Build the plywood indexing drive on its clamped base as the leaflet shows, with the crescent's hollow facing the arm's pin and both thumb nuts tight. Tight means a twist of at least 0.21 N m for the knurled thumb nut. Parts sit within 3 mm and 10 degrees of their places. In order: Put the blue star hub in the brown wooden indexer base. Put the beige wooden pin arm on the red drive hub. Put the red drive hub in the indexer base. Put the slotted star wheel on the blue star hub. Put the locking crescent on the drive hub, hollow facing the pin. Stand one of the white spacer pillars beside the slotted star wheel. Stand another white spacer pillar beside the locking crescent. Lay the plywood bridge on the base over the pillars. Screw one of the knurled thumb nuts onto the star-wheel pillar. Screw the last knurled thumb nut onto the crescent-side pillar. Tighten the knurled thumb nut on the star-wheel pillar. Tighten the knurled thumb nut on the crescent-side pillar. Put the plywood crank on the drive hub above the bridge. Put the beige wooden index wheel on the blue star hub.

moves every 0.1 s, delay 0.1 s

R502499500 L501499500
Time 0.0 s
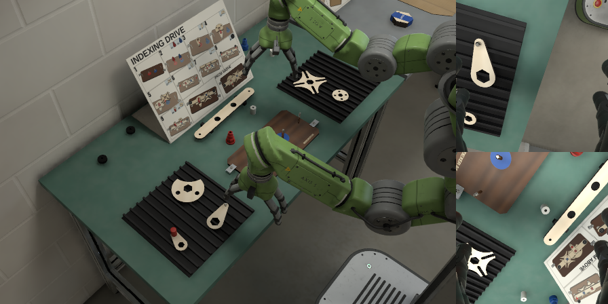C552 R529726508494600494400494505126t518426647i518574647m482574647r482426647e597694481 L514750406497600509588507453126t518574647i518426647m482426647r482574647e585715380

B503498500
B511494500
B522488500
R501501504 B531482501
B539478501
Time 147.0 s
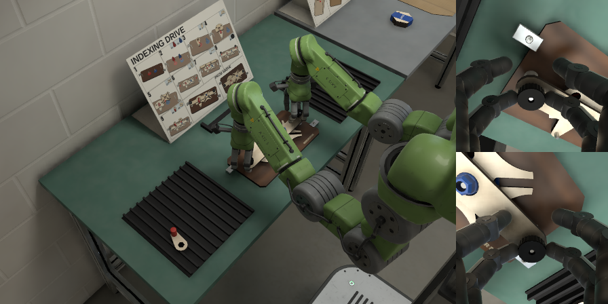C552 R551767503500600500485500599037t518474647i518526646m482521644r482479645e608730458 L507767456500600500516500599037t519527646i518474647m482479644r482521645e550727395

R503498492500454500500m500500501r500501500 L501499492500454500500m500501500r500499500
R505499492500446500500m500500501r500500501 L503500490500446500500m500500501r500501500
R507500493500445500500m500501501r500500501 L505499491500444500500m500500501r500502501
R508499495500445500500m500502501r500499501 L506499493500444500500m500499501r500502501
R509499497500445500500m500504501r500497501 L507500494500445500500m500497501r500503501
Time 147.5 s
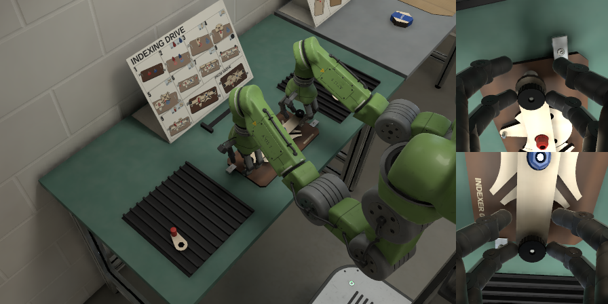C552 R553767499499600500413499550037t518474647i518527646m482522646r482478646e612727455 L508767452500600500432499574037t519527646i518474647m482477646r482522645e552724391

R509500499500444499500r500497500 L508500496500445499500r500503501
R509500500500444499500r500497500 L509500497500444499500m500497500r500503501
R509499501500445500500 L509500499500444500500m500498500
R508499503500444500500m500501500 L509499500500444500500e504495499
R507499505501444500500e502496501 L509499502500445500500e502499501
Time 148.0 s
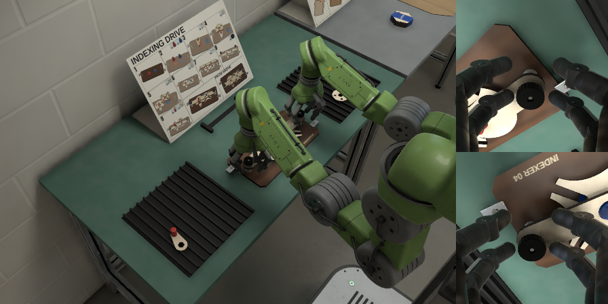C552 R558767499500600500414500449037t518474647i518527646m482526646r482474646e616722452 L513767451500600500403500477037t519527646i518474647m482474646r482526647e556719388

R506500506501444500500e501502503 L508500504500445500500e501501503
R504501507500444499500e500503502 L506500506500444499500e500497504
R502498508500445500500e498497505 L504498507501444500500e499497505
R501499507500445500500 L503499507501444500500
R500500507501444500500e497496505 L502500507500445500500e498497506
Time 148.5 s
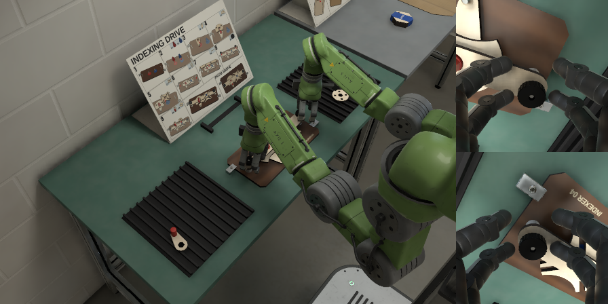C552 R560767503500600500502500400037t518474647i518527646m482526646r482474646e617721454 L516767454500600500472500404037t519527646i518474647m482474646r482526647e557718389

R497498507501444500500e495496505 L500499507500444500500e496497508
R496499506501444500500e494496506 L499499507501444500500e497499505
R494499505500444500500 L497499507501444500500
R494500503500444500500 L495500505500444499500
R493498502501445500500e494497504 L493498504501445500500e494491506
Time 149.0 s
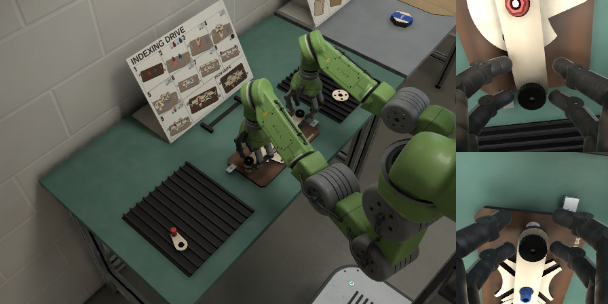C552 R557767507500600499589500454037t518474647i518527646m482526646r482474646e615718456 L515767458500600500570500429037t519527646i518474647m482474646r482526647e556716392

R492499499501445500500e494499503 L493499502501445501500e495499505
R492499498500444500500e494498502 L493499500501444500500e495499504
R493498497500444501500e495497502 L492498499501444500500e495499503
R493499495500444501500e496499500 L493500497500444500500e495500502
R494500493500445500500e496499499 L493499496500445500500e496501501
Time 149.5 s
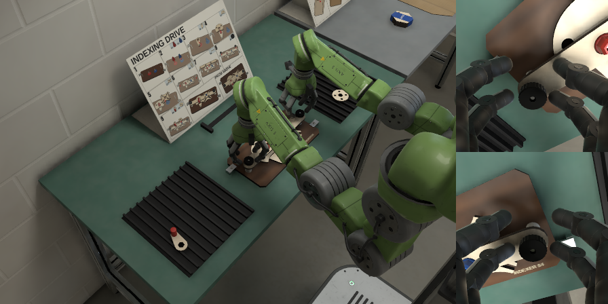C552 R553767507500600500584500554037t518474647i518527646m482526646r482474646e612716458 L511767459500600500597500526037t519527646i518474647m482474646r482526647e553713394

R496499492500445500500 L494499494500444500500
R498499492500448500500e499497497 L495500494500448500500e498498498
R499499494500467500500e499501499 L498500495500468501500e499502499
L500499497500489501500e499502500
hold
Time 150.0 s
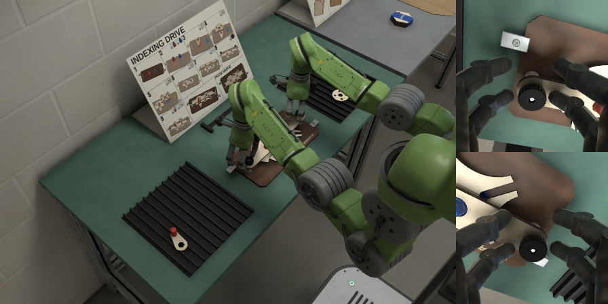C552 R551767504500600500518500598037t518474647i518527646m482526646r482474646e611715456 L508767457500600500547500588037t519527646i518474647m482474646r482526647e552713394

hold
R501500500500501500500t500503500i500498500m500498500r500502500 L501499500500502500500t500498500i500503500m500502500r500497500
R501499500500502500500t500505500i500495500m500495500r500504500 Lt500496500i500505500m500504500r500495500
R501499500500503500500t500505500r500504500 L501499500500502500500t500496500m500504500
R501499499500503501500t500505500i500495500m500495500r500504500 L501500500500503500500t500496500i500505500m500504500r500495500
